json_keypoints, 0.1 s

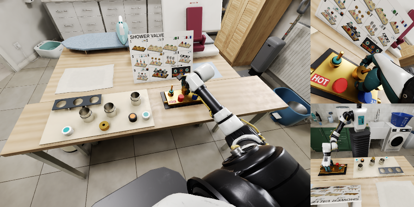R 490 -493 63, -1 -1 -100, 93 -36 0, 52, tips 15 13 124, 24 81 125, 6 80 126, -10 40 66, -22 39 59. Base. Camera 80 -43 630, 54 -32 -78, -48 -88 2
{"arm": {"points": [491.2, -491.6, 183.2, 456.5, -479.6, 63.4, 524.1, -505.8, 63.1], "thumb": [15.2, 13.0, 124.4], "index": [24.2, 80.7, 125.4], "middle": [5.9, 80.3, 125.5], "ring": [-9.5, 40.2, 65.6], "little": [-21.7, 39.1, 59.1]}, "base": [0.0, 0.0, 0.000]}

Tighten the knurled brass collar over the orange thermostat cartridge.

{"arm": {"points": [490.8, -493.6, 184.4, 454.6, -496.3, 64.5, 526.8, -491.4, 64.4], "thumb": [15.2, 12.8, 124.4], "index": [24.4, 80.6, 125.4], "middle": [5.9, 80.2, 125.5], "ring": [-9.6, 40.4, 65.3], "little": [-21.5, 39.1, 59.2]}}
